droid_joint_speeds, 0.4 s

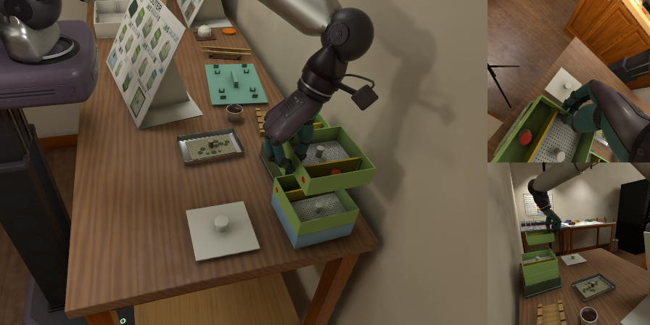R joints 13 67 -55 58 32 87 122, 497 -381 182, 26 1 -97, -97 -4 -26, 0, tips 15 40 124, 24 54 125, 5 53 124, -10 41 58, -22 41 53. Torso joints 845. Base. Camera 247 -830 625, 24 70 -67, 96 -27 6

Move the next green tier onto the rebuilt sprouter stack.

[-0.10, -0.30, -0.08, 0.00, -0.11, 0.26, 0.03, 1.00, 0.000, 0.000, 0.000, 0.000, 0.000, 0.000, 0.000, 0.000, 0.000, 0.000, 0.000, 0.000, -0.001, 0.002, -0.004, 0.000, 0.000, 0.000, 0.000]
